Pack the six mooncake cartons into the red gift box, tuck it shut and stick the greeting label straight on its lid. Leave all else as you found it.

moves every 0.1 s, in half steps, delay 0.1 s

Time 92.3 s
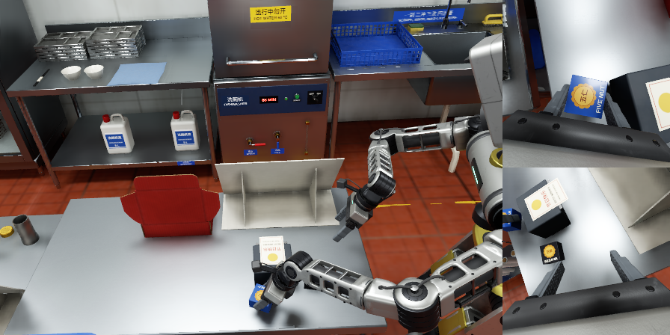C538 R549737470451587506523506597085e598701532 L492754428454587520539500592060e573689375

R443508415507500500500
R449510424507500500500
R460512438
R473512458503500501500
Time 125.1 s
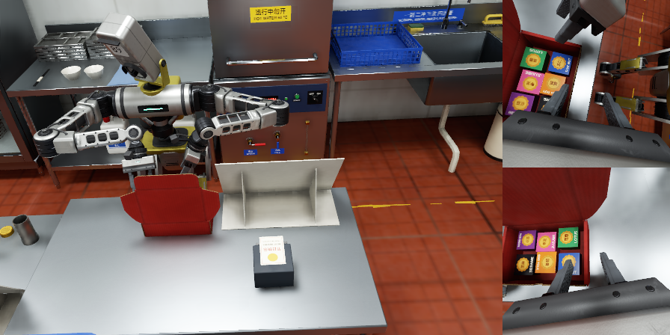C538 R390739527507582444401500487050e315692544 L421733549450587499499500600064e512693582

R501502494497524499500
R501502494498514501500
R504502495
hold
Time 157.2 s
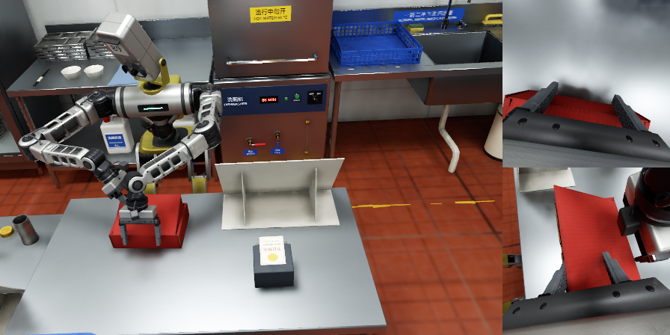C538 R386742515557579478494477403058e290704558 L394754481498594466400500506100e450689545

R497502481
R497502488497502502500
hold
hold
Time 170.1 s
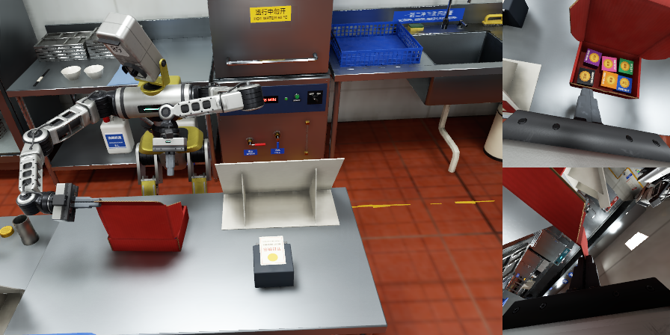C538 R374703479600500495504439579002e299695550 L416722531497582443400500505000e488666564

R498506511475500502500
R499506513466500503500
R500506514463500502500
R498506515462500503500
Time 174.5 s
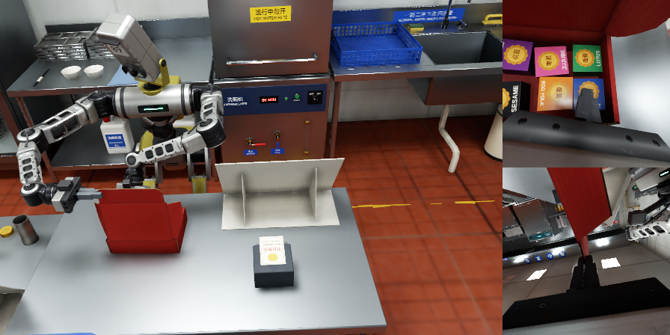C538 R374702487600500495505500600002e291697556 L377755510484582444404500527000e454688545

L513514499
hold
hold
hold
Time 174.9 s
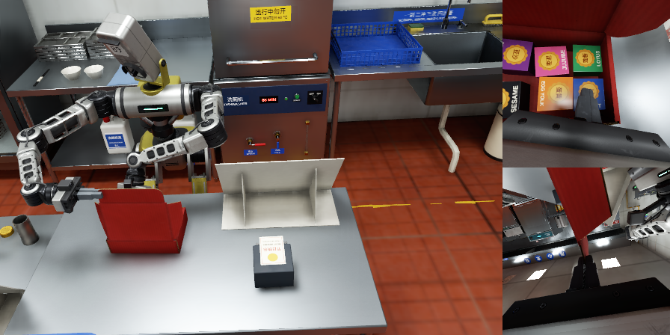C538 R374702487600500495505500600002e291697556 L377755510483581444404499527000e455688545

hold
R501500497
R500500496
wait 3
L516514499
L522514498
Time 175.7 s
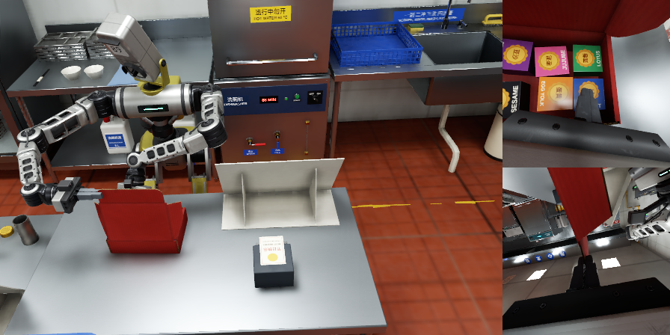C538 R374702487600500495505500600002e291697556 L377755510483581444404499527000e455688545

L522514498
L522512498
L516496495
L507478486501500497500
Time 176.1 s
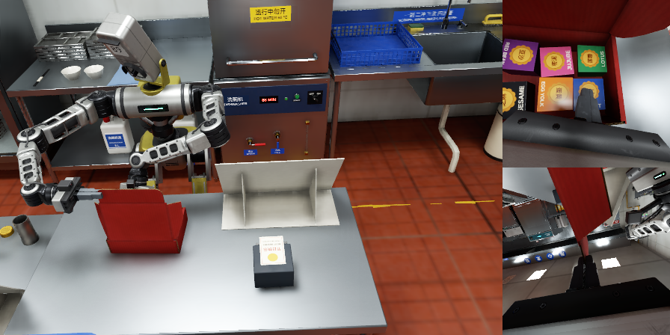C538 R374702487600500495505500600002e291697556 L381755510484582444404499527000e458688546

L489476453497500499500
L477490427496500500500
L474504426496500500500e463512495
L479512442e467510497
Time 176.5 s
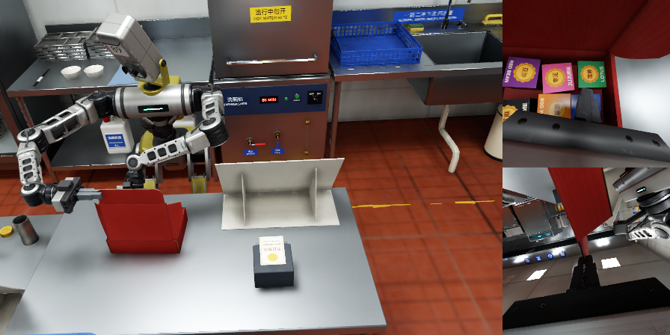C538 R374702487600500495505500600002e291697556 L378752498484581443404500527000e453688545

L488522467498500501500
L498526489
L506518498
L514514500
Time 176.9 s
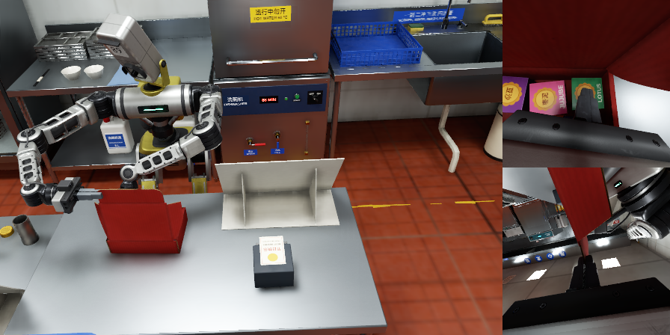C538 R374702487600500495505500600002e291698556 L376755492484580442404500527000e451690545

L521514499
L523514499
L523514499
L522512500
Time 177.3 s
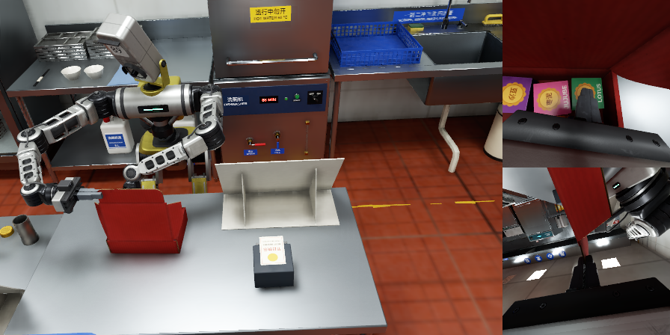C538 R374702487600500495505500600002e291698556 L378755492483579441404499527000e454690545

L516496499
L514476503
L518448517502498499500
L529430534503496498500
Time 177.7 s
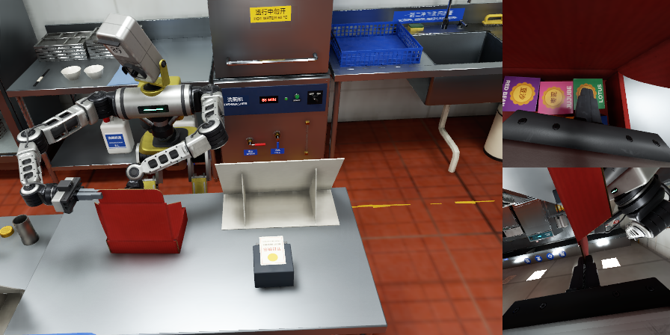C538 R374702487600500495505500600002e291698556 L381753492484580442404500527000e456689545

L539426542506494498500e540444515
L545430545504494500500
L552436548502496499500
L556444547502496499500
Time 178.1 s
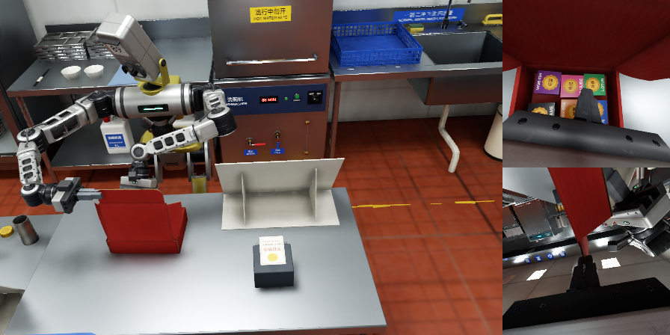C538 R374702487600500495505500600002e291697556 L391736502486581444403500523000e469676550

L549452540502496499500
L538464530502496499500
L522480517
L510492508
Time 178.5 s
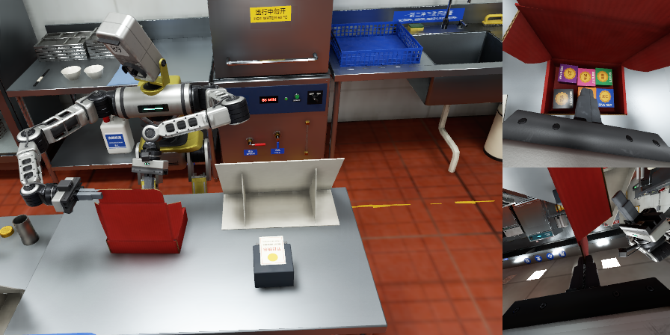C538 R374702487600500495505500600002e291697556 L400726510488582444402500520000e477671555

hold
hold
hold
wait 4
L513482491503508498540
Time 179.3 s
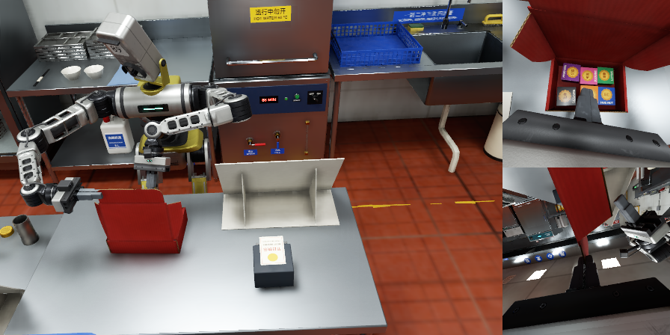C538 R374702487600500495505500600002e291697556 L401726510489582444402500520000e478671555

L530464483506520494540
L542450480506526491540
L545444478506530491522
L549446476508534490500
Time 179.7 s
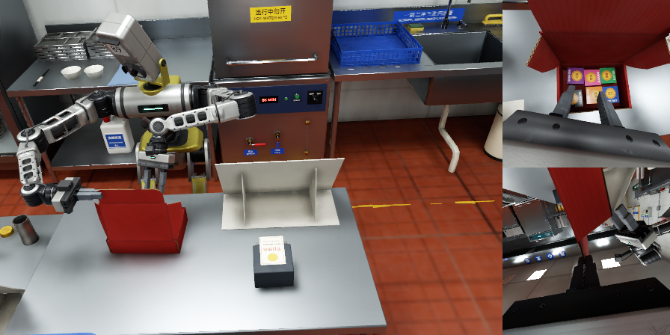C538 R374702487600500495505500600002e291697556 L407719508485584448405503532042e483669558

L551454472509534487500
L553466468509534487500
L553484464511532488500
L554510454514530489500
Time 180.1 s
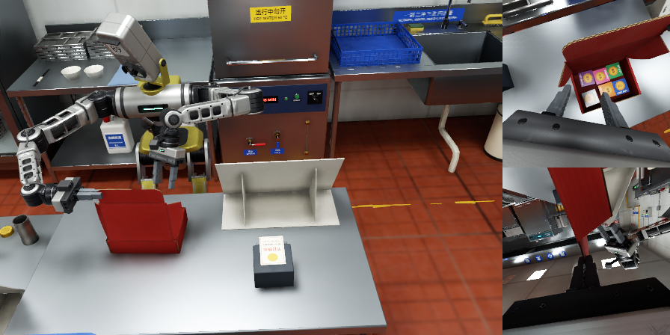C538 R374702487600500495505500600002e291697556 L418708501480589459417508556055e489669562

R500502500 L550532449516526488500
L529546460511516491500
L504552476
L492550484499502498500e492514491
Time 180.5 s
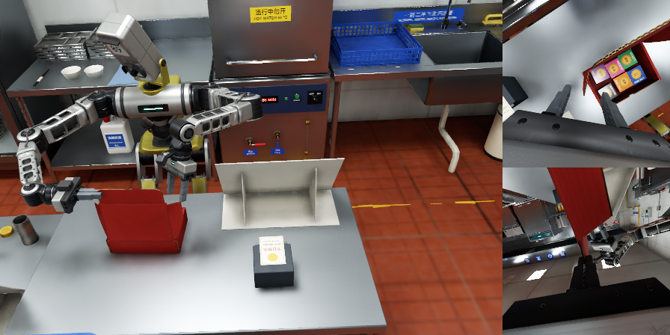C538 R374702487600500495505500600002e291697556 L428714492481594472430507571055e487674559

L491544487
L495528492
L497514495
hold
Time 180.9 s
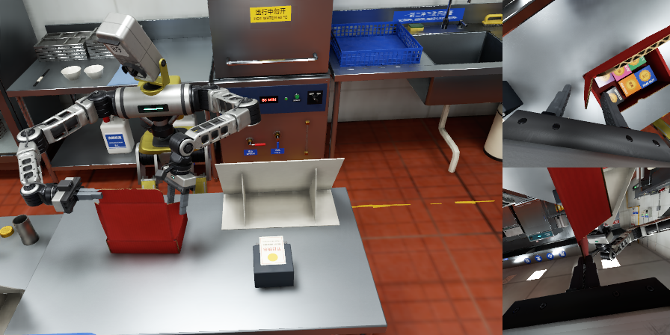C538 R374702487600500495505500600002e291697556 L426723489481594472430507571055e485677557

hold
hold
R500500500500500500538 L500500500500500500460
L500500500500500500460
L500500500500500500460
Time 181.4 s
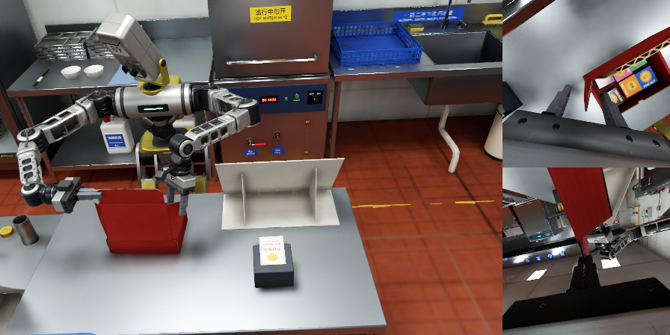C538 R374702487600500495505500600012e291697556 L426724489481594472430508571044e485677557

L500500500500500500485
R502500499
hold
R484500501
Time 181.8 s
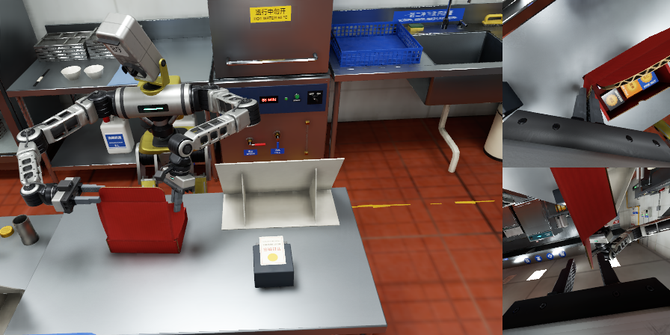C538 R374702487600500495505500600040e291697556 L426723489482594471430508571002e485677557

R454500503
R444502505493500504500
R457502506482502509500
R475502509474500514500
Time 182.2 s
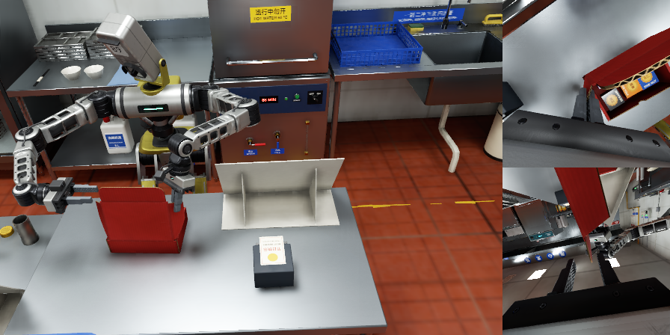C538 R365702487600502495505504600040e287697559 L426723489482594471430509571002e485677557

R484504512469496518500
R485504514470492519500
R486504516470490519500
R488504515470488519500
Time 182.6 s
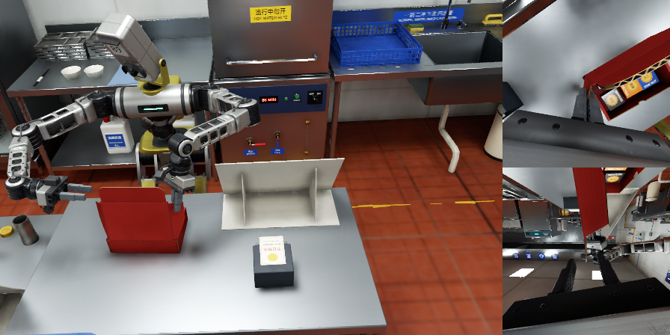C538 R361703490599512496501525597040e285695561 L426723489482594471430508571002e485677557

R490504514471488518500
R491504515471486518500e498482504
R494504516471486518500e498478504
R493504514470486517500
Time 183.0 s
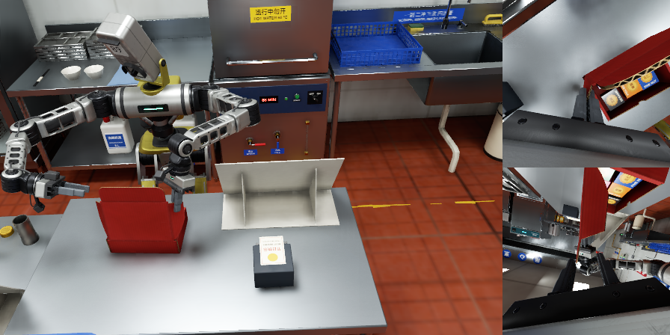C538 R358704494596528501485548587040e284690562 L426723489482594471430508571002e485677557

R493504514472484516500
R494504513472484516500
R496504512470484517500
R494502513470484517500
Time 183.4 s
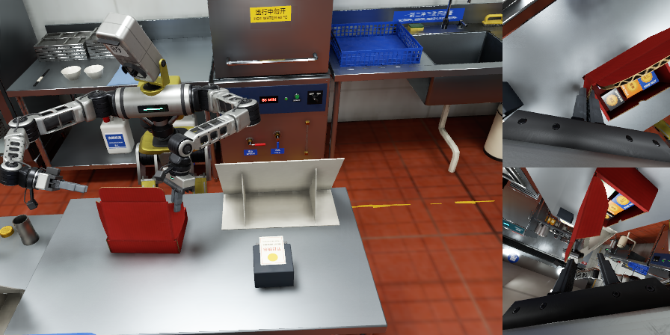C538 R357705497592539504471561574040e284688563 L426723489482594471430508571002e485677557

R494502513472482516500
R495504510472482516500
R498504511472482516500
R496504509473482513500
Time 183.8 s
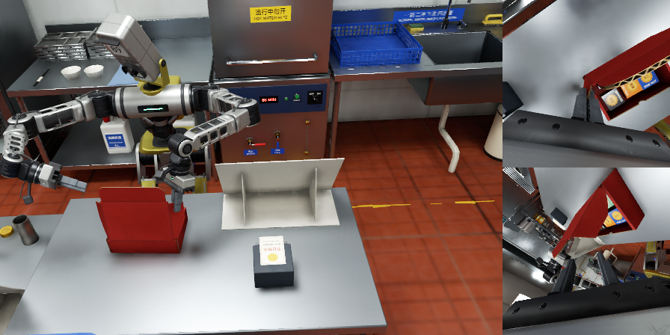C538 R356705499586551506454571553040e284686563 L426723489482594471430508571002e485677557

R496504509473482513500
R497502507479486511500
R499500503490494506500
hold
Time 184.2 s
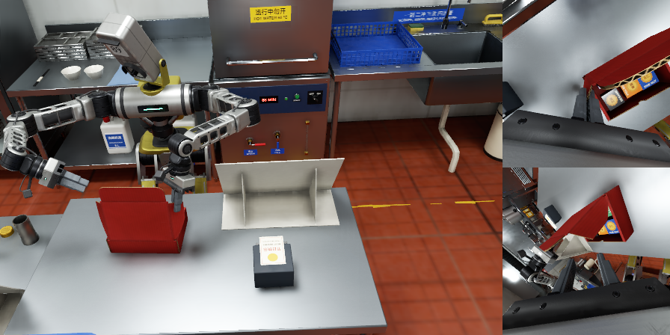C538 R355706501580560506442575532040e283684564 L426723489482594471430508571002e485677557

hold
hold
R499502503489492505500
R499504506476484511500
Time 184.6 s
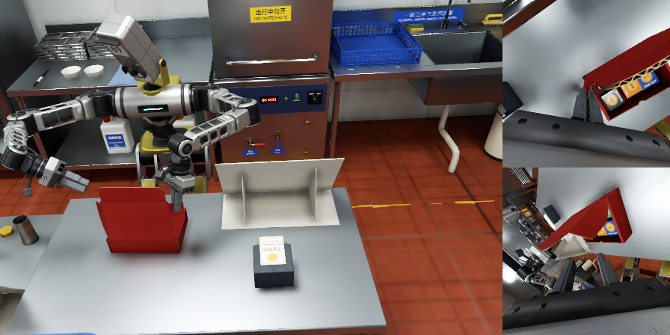C538 R355706502578562505439575526040e283684564 L426723489482594471430508571002e485677557

R499504506471482514500
R499502506472482516500
R500502504472482516500
R502504503472480516500
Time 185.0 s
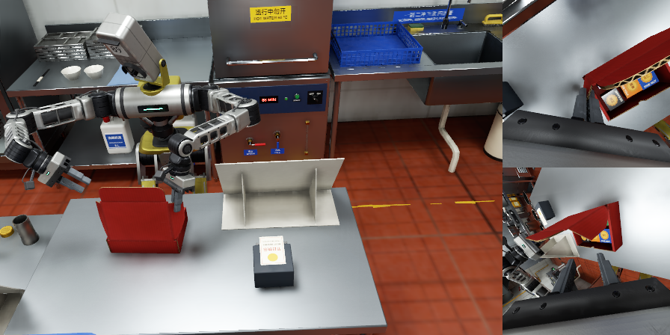C538 R355707503570571501429570501040e283682565 L426723489482594471430508571002e485677557

R501504502473482517500
R503504501473482517500
R503504501473482517500e500482504
R504504500473482517500
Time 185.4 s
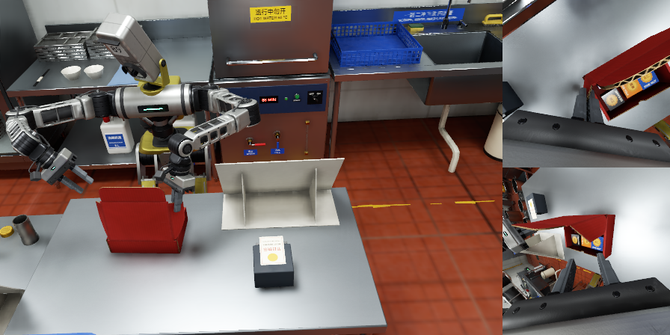C538 R355708503562578495423560479040e283681565 L426723489482594471430508571002e485677557

R505504497474482519500
R506506494475484521500
R509506492475486521500
R510504489476486522500
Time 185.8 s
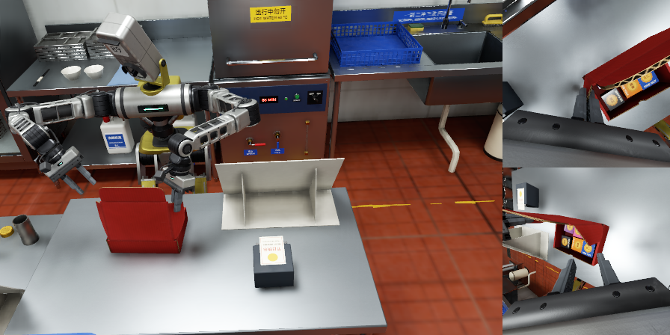C538 R356709502549586484419539456040e284677565 L426723489482594471430509571002e485677557

R510504486477486524500
R511506484477488527500
R513506480481490529500
R515506479484492531500
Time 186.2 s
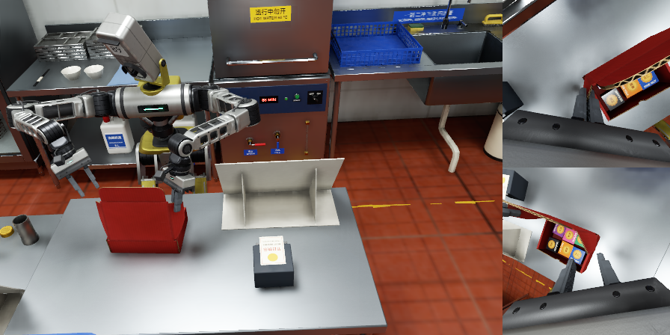C538 R358710499536590475418517445040e287674563 L426723489482594471430509571002e485677557

R511506481489488531500
R509510485492486529500
R507528486497490518500
R509542485500494507500
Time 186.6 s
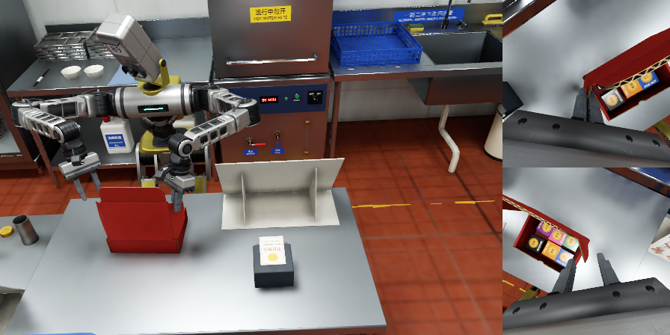C538 R361712495518594470423494437040e295670558 L426723489482594471430508571002e485677557

R509550485
R510546486
R506530491
R501512494
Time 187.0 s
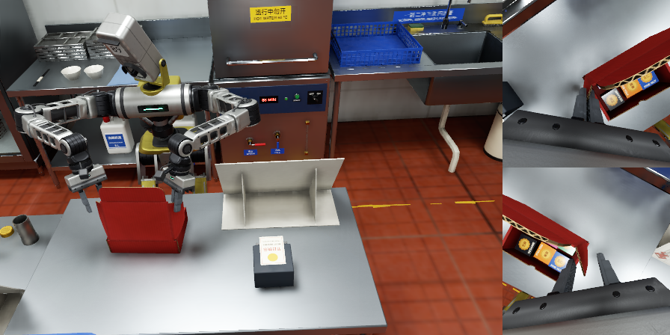C538 R363723492517594471424493435040e298674554 L426723489482594471430508571002e485677557

R499504498
hold
hold
hold
R502500499500500500460
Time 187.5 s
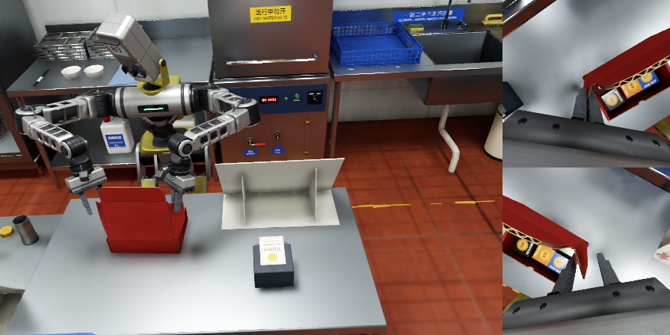C538 R363723492517594470424493435040e298674554 L426723489482594471430508571002e485677557

hold
hold
hold
R498498501499506498500 L502502503499494506500
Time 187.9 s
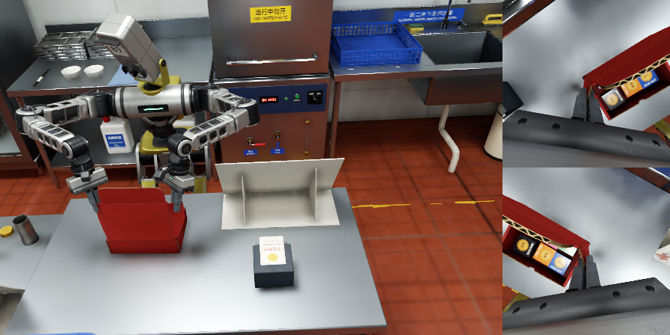C538 R363724492516594470424492435002e299674554 L426723489483594472430509571002e485677557

R500498507496516498500 L500504507497484507500
R502500511494526494500 L499504510493476507500
R503500512491532494500e495486508 L499506513491470508500
R506500513491534494500e497486507 L497506514489468509500
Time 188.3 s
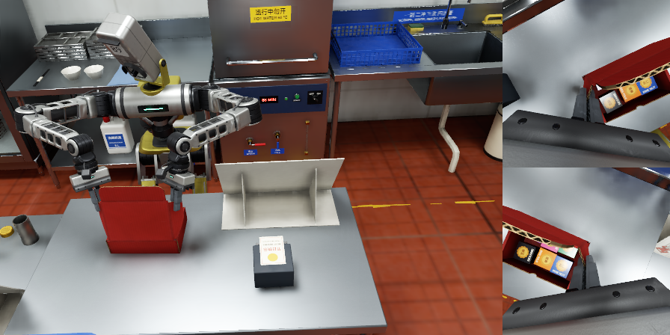C538 R364724493513592464416491446002e298673555 L425724490485593466421509561002e486676558

R506502513490534492500e500488504 L497506514489466509500
R505502511492534491500 L494506513489466509500
R505502511492534491500 L494506513489466509500
R506502513489536490500 L494508513488468510500
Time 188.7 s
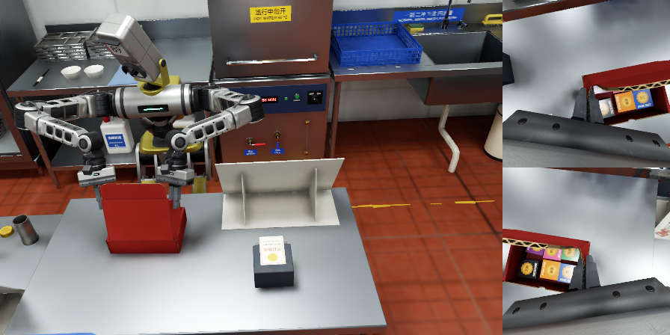C538 R366725496507588454405492469002e298670556 L424725493489589455408509538002e489675560

R507504515489534490500 L494508513488468510500
R508504512489532490500 L496508512489468512500
R508504512488532489500 L496510512489468512500
R506508513486528490500 L497512514485470510500e496498498
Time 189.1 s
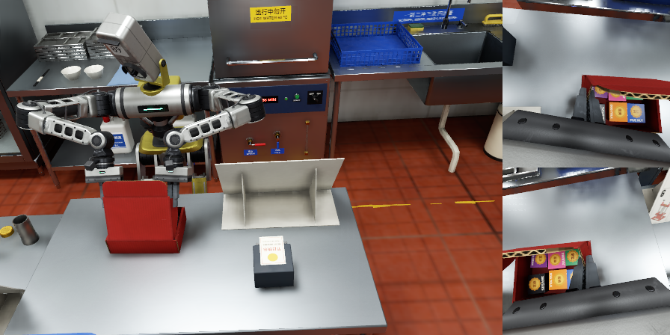C538 R368727499499582443400497497002e301670554 L422726497495583444401502512002e489675560

R505512516483522492500 L499514517479478508500
R503516519476514496500 L501520521475486506500
R501520523471506499500 L502524522469494503500
R501520523472500501500e507510493 L504526521469498501500
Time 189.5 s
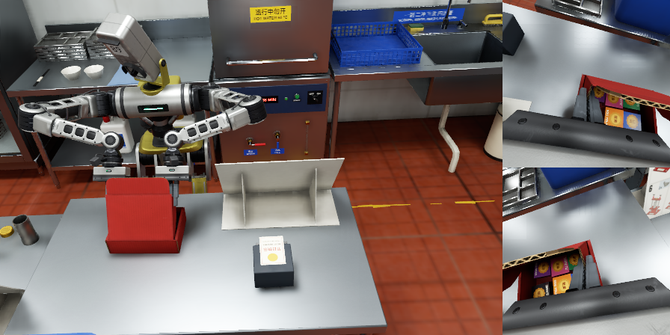C538 R369730503496569428400502508002e303672552 L422730501497570428400498501002e491677561

R500520519475500502500e512510490 L505524518474500500500
R500514514484500501500 L503518512481500500500
L503510505
hold
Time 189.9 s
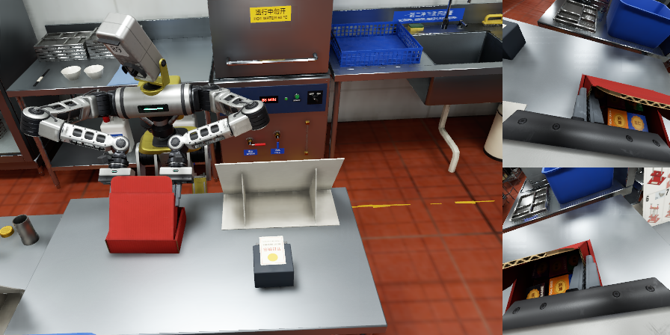C538 R369733506496558419400502507002e305674551 L422733504497558419400498502002e492682561

hold
R501500502502500499538
hold
R501500502
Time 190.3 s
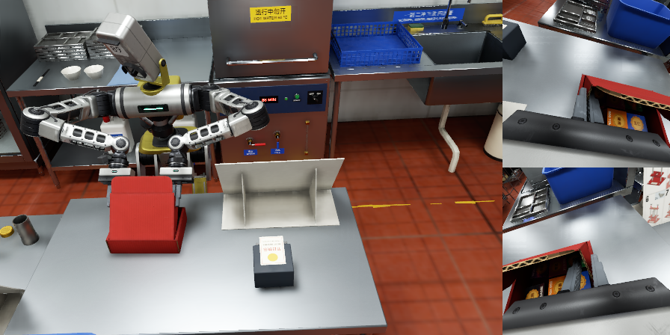C538 R369733506496558419400502507034e305674551 L422733504497558419400498502002e492682561

R500500500
R501490513
R503472538
R501464554504498495500
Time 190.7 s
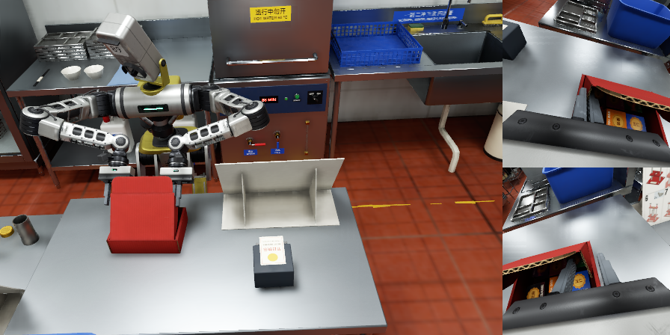C538 R369730510496559419400502507040e304672552 L422733504497558419400498502002e492682561

R494466554507496486500
R488476541512492478500e439494542
R483490522518490472500e423506554
R480500510521490470500
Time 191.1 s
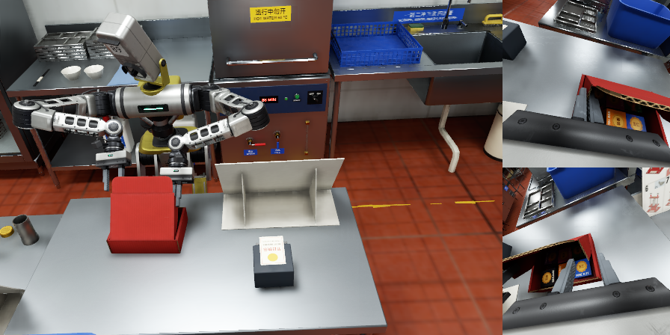C538 R367725519510565425402518502040e292671560 L422733504497558419400498502002e492682561

R480504506521490470500
R481504503521492470500
R480504499522496472500
R482504497522496472500
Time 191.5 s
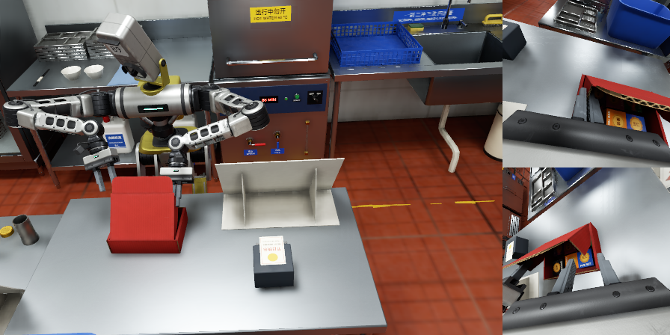C538 R362726520530572438408539502040e277678573 L422733504497558419400498502002e492682561

R482504497523498469500
R482502495523500469500
R486500493520502468500
R488500493520502468500
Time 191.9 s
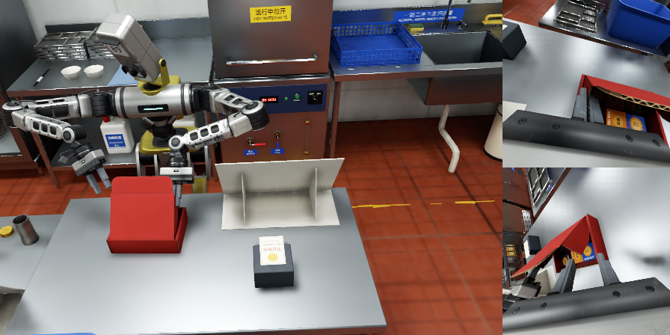C538 R359726519548572450420559510040e270684583 L422733504497558419400498502002e492682561

R491498494521502470500
R493496493521502470500
R496496493520504468500
R498494494518504469500
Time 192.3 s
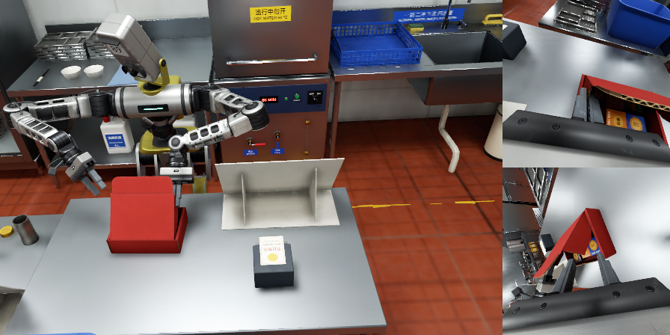C538 R357725518562567459434573520040e268686586 L422733504497558419400498502002e492682561

R500494493518502469500
R500492493520502468500
R503492493520502468500
R506490494520502468500
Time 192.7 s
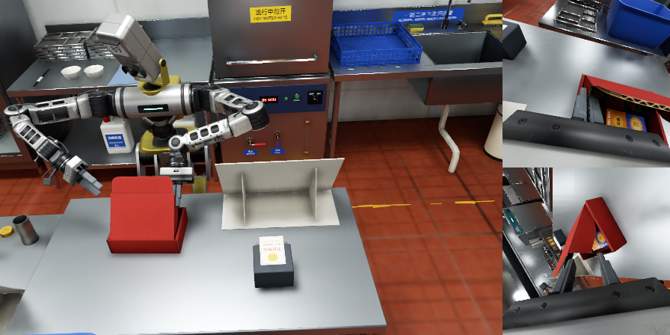C538 R357724516576556467454582533040e267690588 L422733504497558419400498502002e492682561

R506490494523502469500
R507490496523500469500
R510490496521500470500
R510488496521498470500
